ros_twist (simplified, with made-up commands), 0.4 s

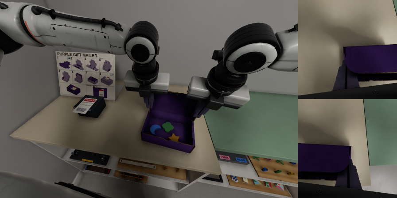R 438 -95 1033, 28 -1 -96, -10 -100 -1, 2. L 439 95 1032, 28 1 -96, 9 -100 1, 2. Base. Head 15 42. Camera 150 21 1331, 72 19 -67, 26 -97 0

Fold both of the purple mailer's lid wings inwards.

right_twist: {linear: {x: 0.062, y: -0.004, z: -0.051}, angular: {x: -0.03, y: -0.68, z: 0.08}}
right_gripper: {position: 0.000}
left_twist: {linear: {x: 0.060, y: 0.005, z: -0.051}, angular: {x: 0.03, y: -0.67, z: -0.07}}
left_gripper: {position: 0.000}
cmd_vel: {linear: {x: 0.000, y: 0.000}, angular: {z: 0.000}}
head: {pan: 0.00, tilt: 0.00}
